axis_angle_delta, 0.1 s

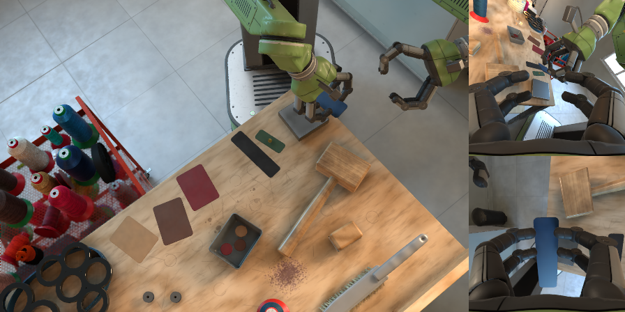R 493 72 159, 9 42 -90, 61 -74 -28, 24, tips 18 -22 129, 18 18 129, -18 23 130, -18 -24 131. L 493 178 216, 18 -93 -32, -76 -34 56, 50, tips 18 33 132, 18 -33 132, -18 -32 132, -18 33 132. Camera 958 -73 1051, -37 -8 -92, 5 99 -11

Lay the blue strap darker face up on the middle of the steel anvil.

right position: -0.6 -0.9 -3.0; rotation: -0.94 0.23 -0.25 9.9; gripper: 2.4; index: 0.0 0.0 -0.1; middle: 0.0 -0.5 -0.2; ring: 0.0 0.6 -0.3
left position: 0.0 0.1 0.0; thumb: 0.0 0.0 0.0; index: 0.0 0.0 0.1; middle: 0.0 0.0 0.0; ring: 0.0 0.0 0.0
